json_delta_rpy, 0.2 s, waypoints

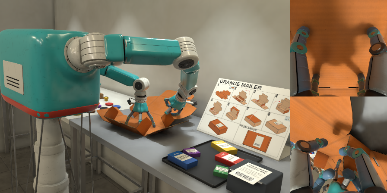R 580 -170 82, 23 62 -75, -96 0 -29, 42, tips 0 -36 123, 10 0 122, 0 19 91, -19 0 91. L 452 -75 12, 1 0 -100, 71 70 0, 126, tips 0 72 123, 73 0 123, 0 -73 123, -73 0 123. Base. Camera -454 -991 448, 70 68 -21, 71 -71 4

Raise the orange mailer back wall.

{"right": {"position": {"x": -39.4, "y": -0.4, "z": 4.9}, "rotation": {"roll": 0.2, "pitch": -3.5, "yaw": 0.5}, "thumb": {"thumb_x": 0.0, "thumb_y": -0.1, "thumb_z": 0.4}, "index": {"index_x": 2.3, "index_y": 0.0, "index_z": 3.8}, "middle": {"middle_x": 0.0, "middle_y": 0.3, "middle_z": 0.4}, "ring": {"ring_x": 0.3, "ring_y": 0.0, "ring_z": 0.3}}, "left": {"position": {"x": -0.2, "y": 1.9, "z": -10.3}, "rotation": {"roll": 0.7, "pitch": 0.1, "yaw": 0.2}, "grip": 0.93, "thumb": {"thumb_x": 0.0, "thumb_y": -3.0, "thumb_z": 2.0}, "index": {"index_x": -5.9, "index_y": 0.0, "index_z": 2.4}, "middle": {"middle_x": 0.0, "middle_y": 5.3, "middle_z": 2.7}, "ring": {"ring_x": 3.1, "ring_y": 0.0, "ring_z": 0.3}}}
